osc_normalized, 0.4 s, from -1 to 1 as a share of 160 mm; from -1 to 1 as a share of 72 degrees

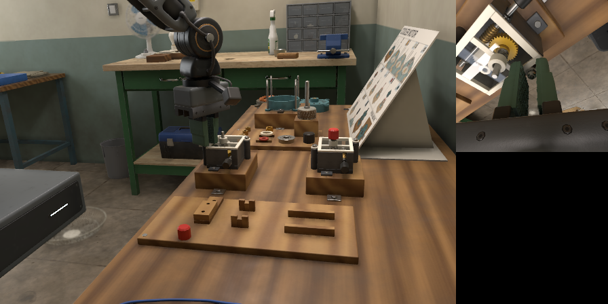R 376 326 92, 0 0 -100, -51 -86 0, 13. Base. Camera 621 -396 308, -25 92 -31, 97 25 -5

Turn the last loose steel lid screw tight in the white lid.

[0.007, -0.004, 0.000, -0.001, 0.001, 0.705, 0.73, 0.000, 0.000, 0.000]
